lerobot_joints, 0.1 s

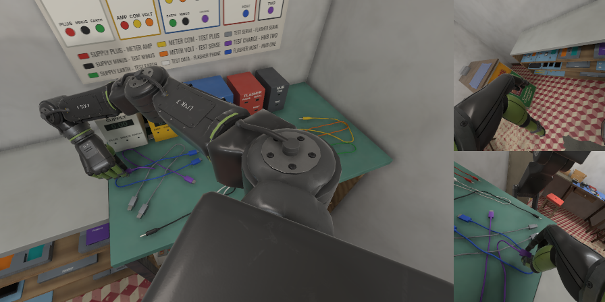R joints 82 28 -106 43 -60 106 57, 480 -287 51, -17 -23 -96, -80 61 0, 4, tips 16 33 124, 16 59 126, 7 44 66, -10 42 59, -22 41 54. L joints 111 96 -87 142 82 -81 46, 333 327 258, 0 0 -100, -100 0 0, 96, tips 15 12 123, 21 -106 124, 4 -106 125, -13 -107 122, -28 -104 102. Torso joints 460. Base. Head -67 50. Camera 54 -70 575, 25 -60 -76, -92 -39 0
{"right_j1.pos": 82.3, "right_j2.pos": 27.6, "right_j3.pos": -105.7, "right_j4.pos": 43.1, "right_j5.pos": -59.9, "right_j6.pos": 106.1, "right_j7.pos": 57.4, "right_grip.pos": 4, "right_thumb_x.pos": 15.8, "right_thumb_y.pos": 32.6, "right_thumb_z.pos": 124.4, "right_index_x.pos": 15.6, "right_index_y.pos": 59.4, "right_index_z.pos": 125.7, "right_middle_x.pos": 6.6, "right_middle_y.pos": 43.9, "right_middle_z.pos": 66.4, "right_ring_x.pos": -10.0, "right_ring_y.pos": 41.6, "right_ring_z.pos": 59.3, "right_little_x.pos": -21.7, "right_little_y.pos": 40.5, "right_little_z.pos": 53.8, "left_j1.pos": 111.4, "left_j2.pos": 96.2, "left_j3.pos": -86.6, "left_j4.pos": 141.7, "left_j5.pos": 81.6, "left_j6.pos": -81.1, "left_j7.pos": 46.2, "left_grip.pos": 100, "left_thumb_x.pos": 15.0, "left_thumb_y.pos": 12.0, "left_thumb_z.pos": 123.1, "left_index_x.pos": 21.1, "left_index_y.pos": -105.7, "left_index_z.pos": 124.2, "left_middle_x.pos": 4.0, "left_middle_y.pos": -106.2, "left_middle_z.pos": 125.3, "left_ring_x.pos": -12.5, "left_ring_y.pos": -106.9, "left_ring_z.pos": 121.5, "left_little_x.pos": -28.1, "left_little_y.pos": -104.4, "left_little_z.pos": 102.2, "t1.pos": 459.6, "forward.pos": 0.0, "left.pos": 0.0, "turn_left.pos": 0.0, "pan.pos": -66.8, "tilt.pos": 49.5}

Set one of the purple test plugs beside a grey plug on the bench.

{"right_j1.pos": 78.9, "right_j2.pos": 24.0, "right_j3.pos": -105.6, "right_j4.pos": 34.0, "right_j5.pos": -59.9, "right_j6.pos": 106.0, "right_j7.pos": 54.7, "right_grip.pos": 0, "right_thumb_x.pos": 15.8, "right_thumb_y.pos": 40.6, "right_thumb_z.pos": 122.4, "right_index_x.pos": 16.6, "right_index_y.pos": 51.4, "right_index_z.pos": 123.7, "right_middle_x.pos": 6.6, "right_middle_y.pos": 44.0, "right_middle_z.pos": 66.0, "right_ring_x.pos": -10.0, "right_ring_y.pos": 42.6, "right_ring_z.pos": 58.3, "right_little_x.pos": -21.7, "right_little_y.pos": 40.5, "right_little_z.pos": 52.8, "left_j1.pos": 111.4, "left_j2.pos": 96.3, "left_j3.pos": -86.6, "left_j4.pos": 141.7, "left_j5.pos": 81.7, "left_j6.pos": -81.1, "left_j7.pos": 46.2, "left_grip.pos": 100, "left_thumb_x.pos": 15.0, "left_thumb_y.pos": 12.0, "left_thumb_z.pos": 123.1, "left_index_x.pos": 21.1, "left_index_y.pos": -105.7, "left_index_z.pos": 124.2, "left_middle_x.pos": 4.0, "left_middle_y.pos": -106.2, "left_middle_z.pos": 125.3, "left_ring_x.pos": -12.5, "left_ring_y.pos": -106.9, "left_ring_z.pos": 121.5, "left_little_x.pos": -28.1, "left_little_y.pos": -104.4, "left_little_z.pos": 102.2, "t1.pos": 459.6, "forward.pos": -0.2, "left.pos": -0.2, "turn_left.pos": 0.0, "pan.pos": -66.8, "tilt.pos": 49.5}
